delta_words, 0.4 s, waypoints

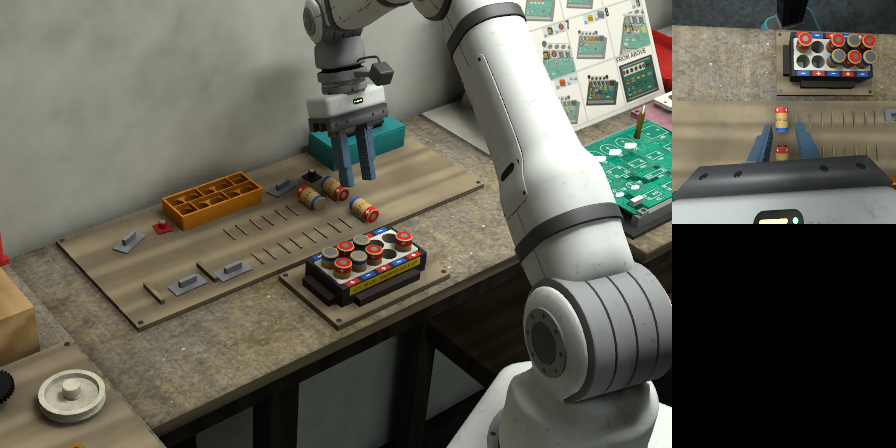R 70 788 1283, 20 92 -35, -74 -10 -67, 32. Camera 848, 3 56 83, 100 -5 0

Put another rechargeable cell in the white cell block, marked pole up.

R left 4 down 2 away 6 tipaway 5 cw 4 tipright 4
